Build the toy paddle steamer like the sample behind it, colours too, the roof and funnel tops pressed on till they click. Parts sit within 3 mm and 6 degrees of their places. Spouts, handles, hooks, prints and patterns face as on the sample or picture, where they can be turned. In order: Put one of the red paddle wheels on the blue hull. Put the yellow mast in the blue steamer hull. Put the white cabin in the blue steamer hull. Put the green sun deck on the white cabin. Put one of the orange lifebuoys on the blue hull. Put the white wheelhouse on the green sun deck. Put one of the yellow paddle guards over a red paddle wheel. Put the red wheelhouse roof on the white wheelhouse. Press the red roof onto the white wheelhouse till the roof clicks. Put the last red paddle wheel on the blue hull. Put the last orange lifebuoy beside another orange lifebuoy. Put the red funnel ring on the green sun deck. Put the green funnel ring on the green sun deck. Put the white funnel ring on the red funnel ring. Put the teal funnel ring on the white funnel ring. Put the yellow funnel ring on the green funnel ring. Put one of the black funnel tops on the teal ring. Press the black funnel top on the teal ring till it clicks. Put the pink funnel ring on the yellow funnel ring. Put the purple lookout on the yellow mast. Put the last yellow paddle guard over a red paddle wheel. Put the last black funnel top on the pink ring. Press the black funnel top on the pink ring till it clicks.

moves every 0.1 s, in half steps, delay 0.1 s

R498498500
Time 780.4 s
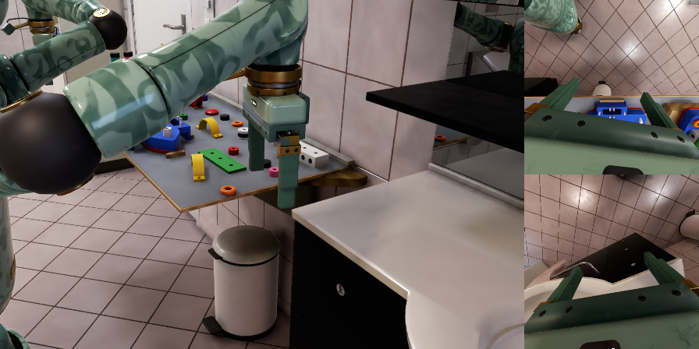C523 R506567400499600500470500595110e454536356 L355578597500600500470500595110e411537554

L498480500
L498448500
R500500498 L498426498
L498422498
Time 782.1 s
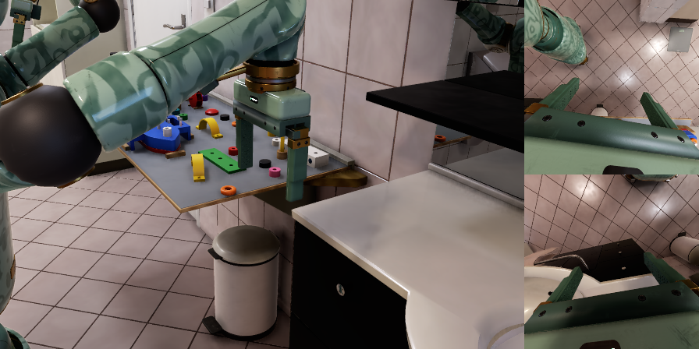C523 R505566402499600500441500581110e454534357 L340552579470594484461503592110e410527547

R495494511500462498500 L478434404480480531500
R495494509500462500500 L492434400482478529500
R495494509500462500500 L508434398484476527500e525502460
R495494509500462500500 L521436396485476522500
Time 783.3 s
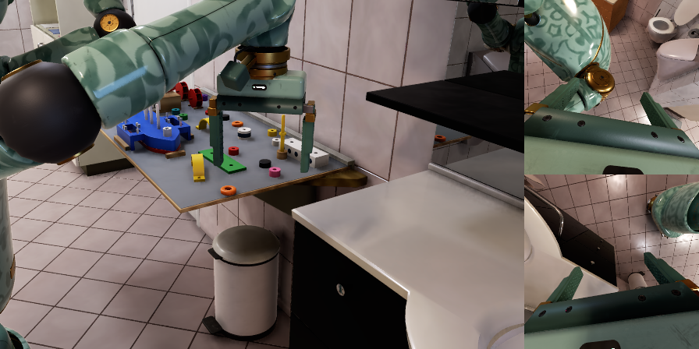C523 R503563408500600500400500509110e453529360 L361523520458570442418498558110e426540527

R495492511500464500500 L604514449506468499500e471596636
R493494509500468500500 L609524460510468497500e436584661
R495496507500474500500 L615534473511470494500e406556659
R497498505500482500500 L617538487511470494500e392522635
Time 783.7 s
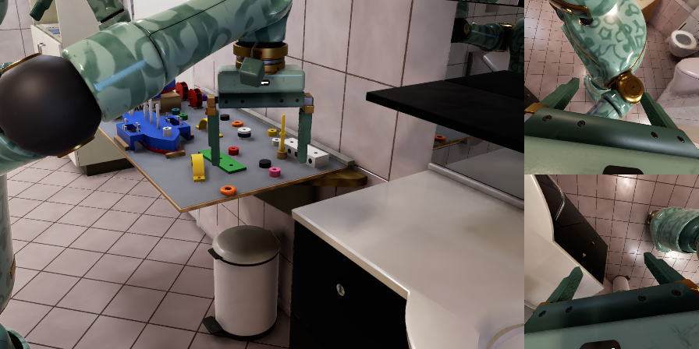C523 R502562410500600500401500484110e453528361 L383526510471573439408496539110e415556556

R498498502500490500500 L615542502513472492500e392500606
L613544516513472492500e402484579
L609546529515472492500e413472557
L605546542517474490500e431470538
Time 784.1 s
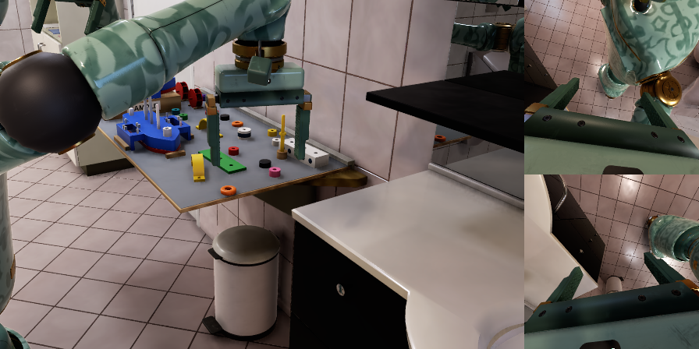C523 R502562410500600500403500478110e453528362 L407535510486580442402497520110e395554574

L600544552517476490500e451476523
L598542561517476492500
L595542567519478493500
L589540572521480495500
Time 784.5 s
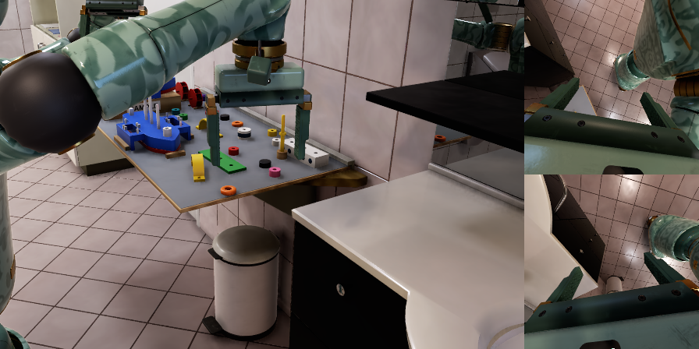C523 R502562410500600500403500478110e453528362 L430546523500588452400501501110e388549577

L586538577523482495500
L582536581524482497500
L581534583526484498500
L581532583529484502500
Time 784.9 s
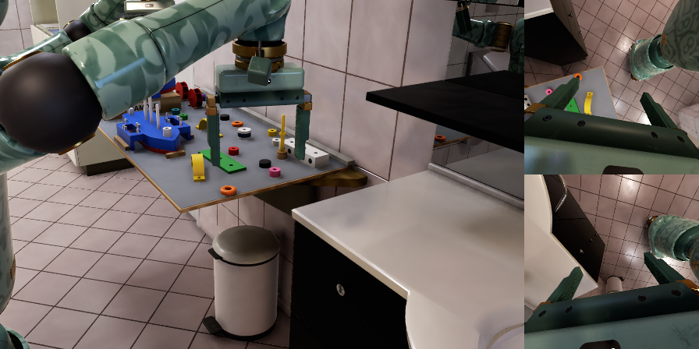C523 R502562410500600500403500478110e453528362 L446553537506594465400503491110e388544575

L582532579531486506500
L583530575535488507500
L578524562535490507500
L565518543531492508500
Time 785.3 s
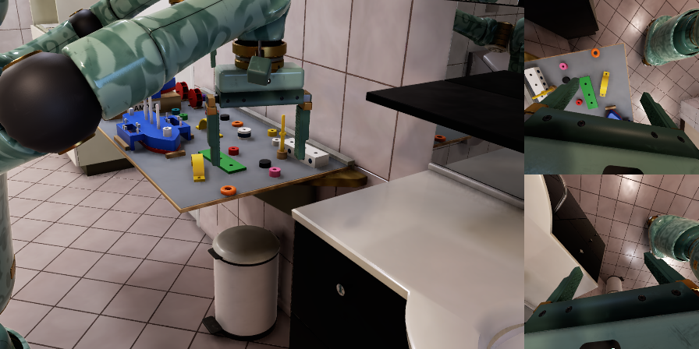C523 R502562410500600500403500478110e453528362 L463560553503599487402501482110e398536566

L542510522523494505500
L520502509
L504498501504500499500
hold
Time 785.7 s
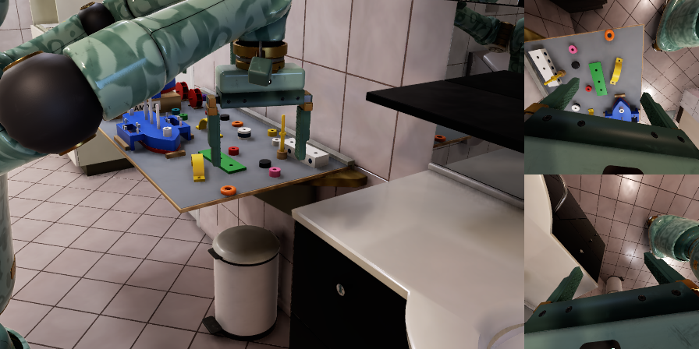C523 R502562410500600500403500478110e453528362 L471562557500600500402500479110e403534560

hold
hold
hold
R498498498
L498498500
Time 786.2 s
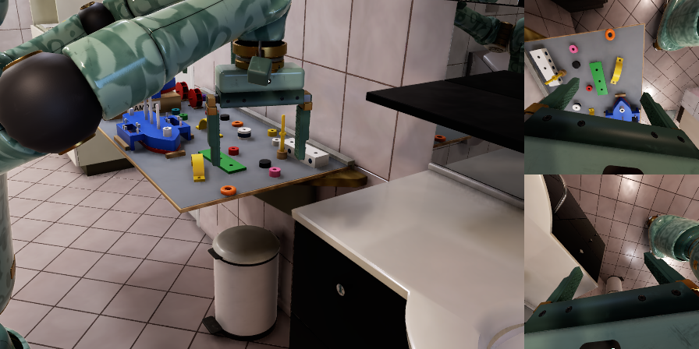C523 R502562410500600500403500478110e453528361 L471562557500600500402500479110e403534560

R498498498
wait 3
B501502501
B502504502
B504507503
B506511505
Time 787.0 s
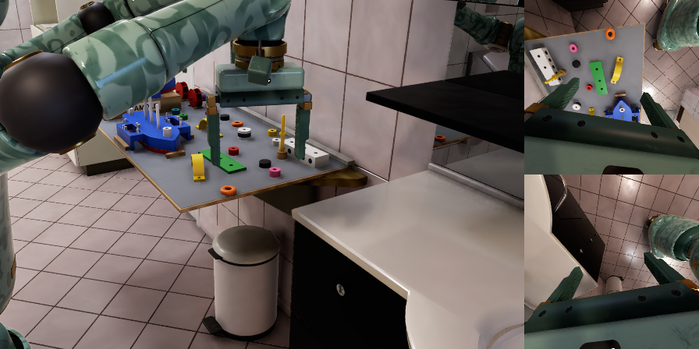C523 R502562412500600500403500477110e454528364 L471562559500600500402500479110e403534562

B507514506
B508516507
B510519509
B512522510
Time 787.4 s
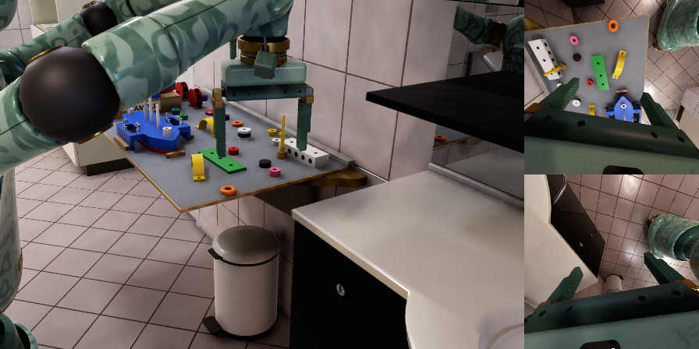C523 R504562422500600500403500476110e457528373 L469562568500600500403500477110e402534571

B513524511
B513526512
B514529513
B516531514
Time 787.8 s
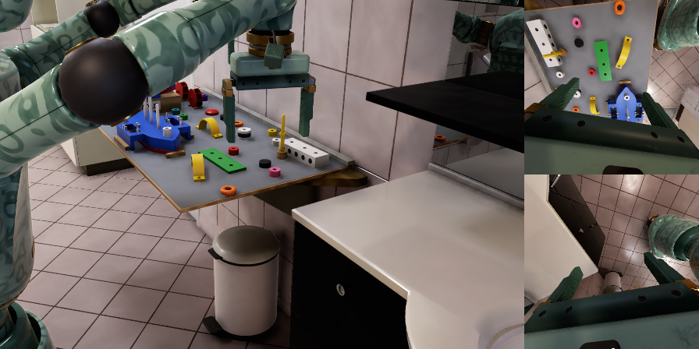C523 R506562439500600500404500472110e461528390 L467562583500600500403500474110e399534585

B517533515
B518534516
B519536517
B519537517
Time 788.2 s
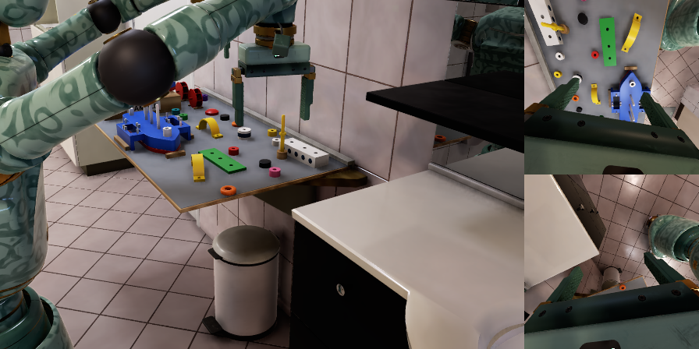C523 R509562462500600500405500468110e466528411 L463562605500600500405500470110e395534603

B519539517
B520539518
B521540518
B521540518
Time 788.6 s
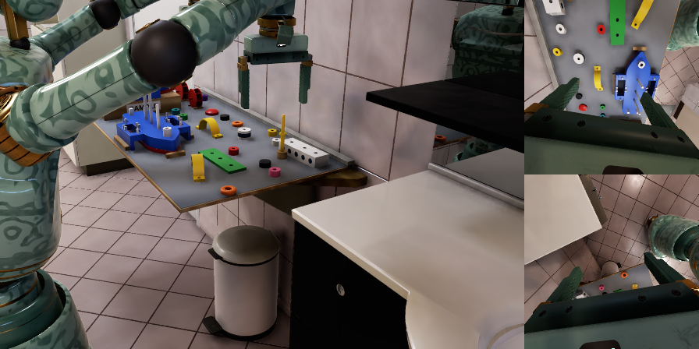C523 R510562488500600500407500463110e470528436 L457562629500600500406500465110e389534624

B520540518
B520540519
B520540519
B520540518
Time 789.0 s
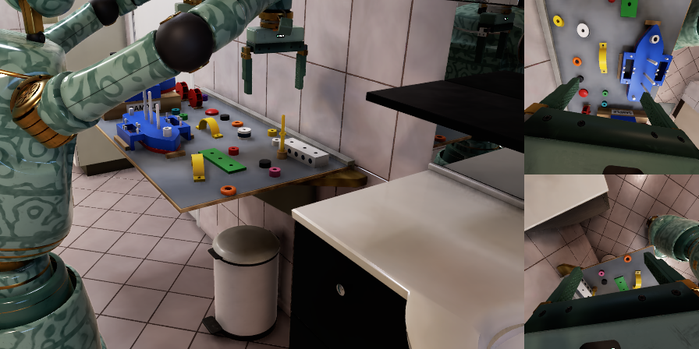C523 R510562516500600500409500458110e472528461 L449562653500600500408500460110e382534645

B520539517
B519537517
B519536517
B518535516
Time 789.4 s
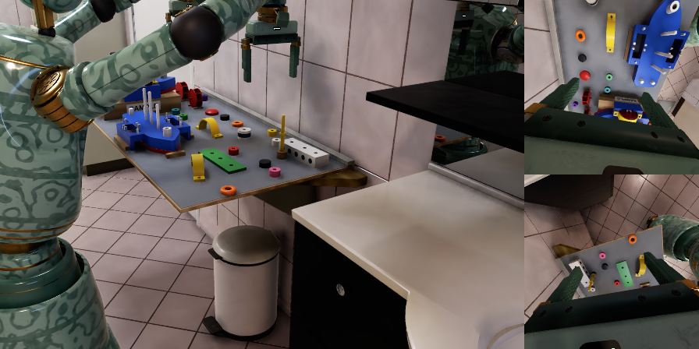C523 R508562542500600500411500454110e474528486 L441562677500600500411500455110e374534665

B517533515
B516531514
B515529513
B514527512
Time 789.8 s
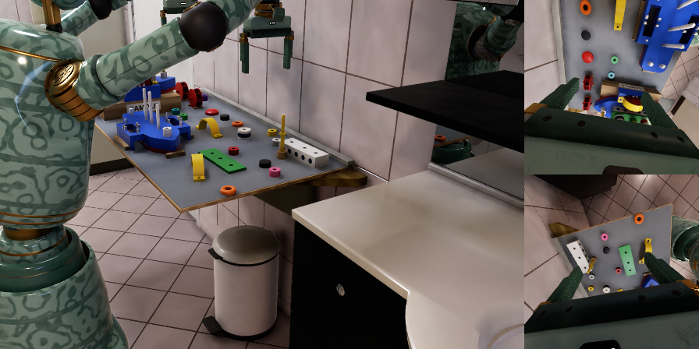C523 R506562565500600500414500450110e474528506 L433562696500600500413500451110e367534680

B513525512
B512522511
B510519509
B509517507
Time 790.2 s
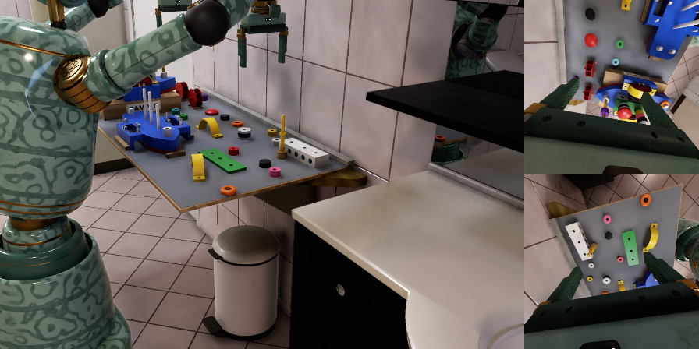C523 R504562582500600500415500447110e474528521 L426562710500600500414500448110e361534692

B507514506
B506511505
B504508504
B503505502
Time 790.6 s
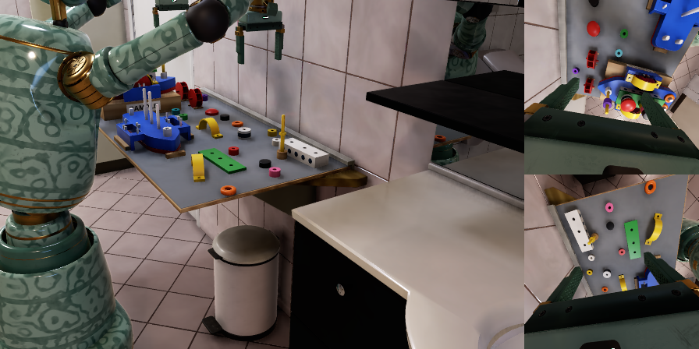C523 R502562590500600500416500445110e473528528 L423562718500600500415500447110e358534697

hold
hold
hold
hold
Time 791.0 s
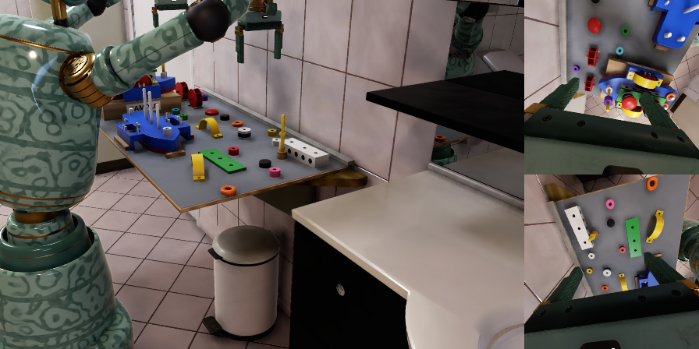C523 R502562591500600500416500445110e473528529 L422562718500600500415500447110e358534698

hold
R508516503500500500460 L505518503504500501460
R519536505500500500460 L514538510509500505460
R532560510500500500460 L523566517511500508460
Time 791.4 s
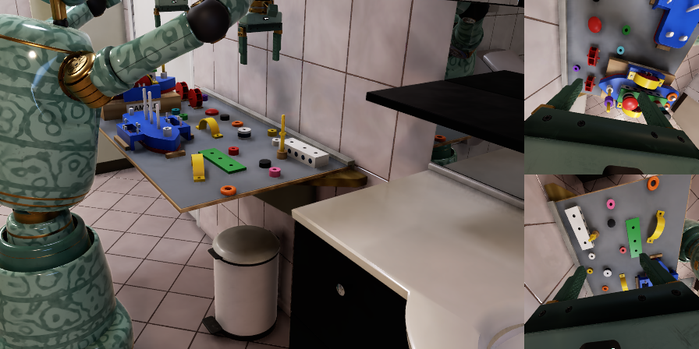C523 R504565592500600500416500445070e475530529 L423566720498600503415500447070e359536698

R542576512500502500460 L529582522516500510476
R546586514500502500467 L534592523518500512500
R547586516 L534594525520500511500
R542580514502500500500 L534596525520500511500
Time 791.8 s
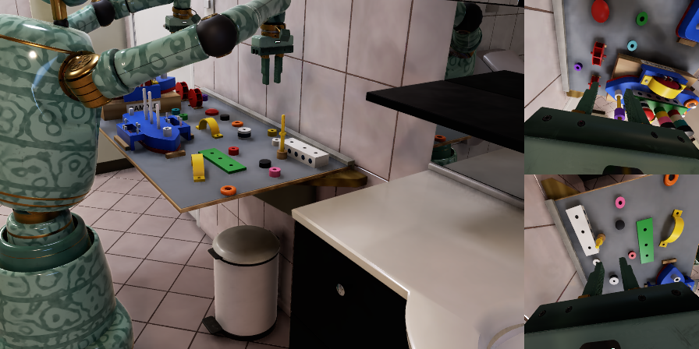C523 R513583595499600499416499446028e479539533 L430585725490598515416500446046e367545698

R538570513 L532594526520502511500
R528550510 L530586524518502510500
R517532506 L527576520515500508500
R508514501 L520556515513500506500
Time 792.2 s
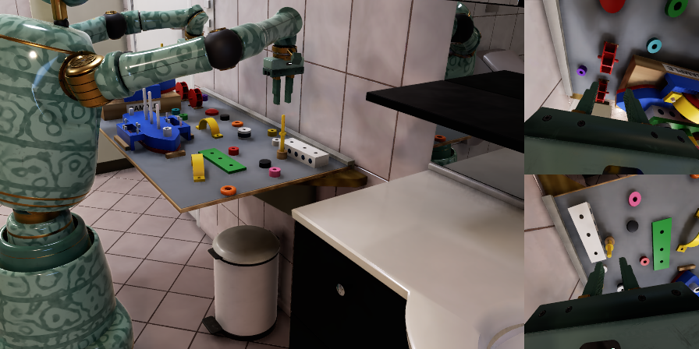C523 R520594597499600500416499446028e481545537 L437604730482595527415499447046e377555693

R502504500 L514534510509500505500
L507516505
L500504502502500500500
hold
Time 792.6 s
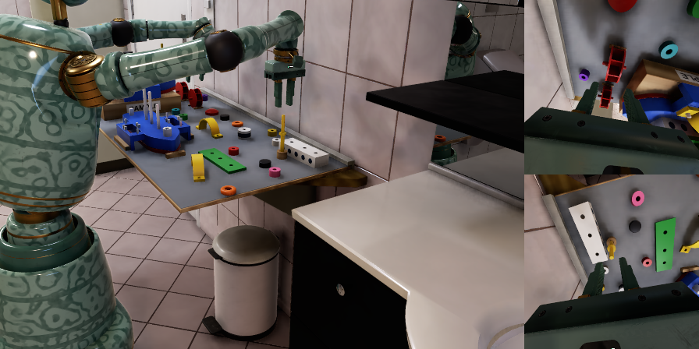C523 R520595597499600500416499446028e481546537 L438609731480593531415500447046e381558690

hold
L500498498
hold
L500498498
L499496496
hold
